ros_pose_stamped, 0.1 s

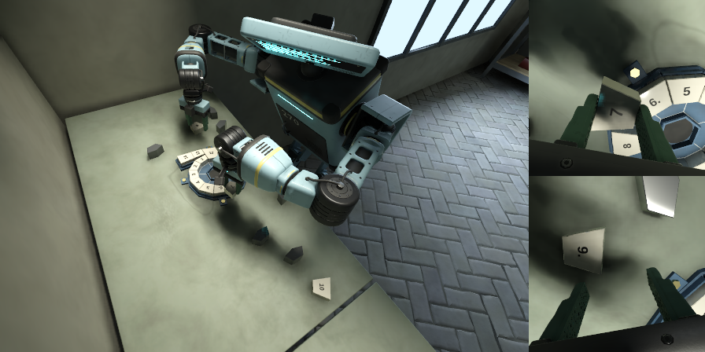R 381 -322 69, 1 1 -100, -44 90 1, 66. L 465 38 87, 1 -1 -100, 30 -95 1, 43. Base. Camera 746 449 768, -46 -43 -78, -75 65 8
right_pose: {position: {x: 0.3808, y: -0.3222, z: 0.0687}, orientation: {x: -0.227, y: 0.974, z: 0.004, w: 0.005}}
right_gripper: {position: 0.0658}
left_pose: {position: {x: 0.4649, y: 0.0383, z: 0.0867}, orientation: {x: 0.989, y: 0.151, z: 0.002, w: 0.003}}
left_gripper: {position: 0.0426}
base: {forward: 0.0000, left: 0.0000, turn_left: 0.000}

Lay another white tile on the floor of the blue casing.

right_pose: {position: {x: 0.3690, y: -0.3570, z: 0.0547}, orientation: {x: -0.098, y: 0.995, z: -0.001, w: 0.004}}
left_pose: {position: {x: 0.4419, y: 0.0016, z: 0.0757}, orientation: {x: 0.997, y: 0.073, z: 0.002, w: 0.003}}
left_gripper: {position: 0.0326}
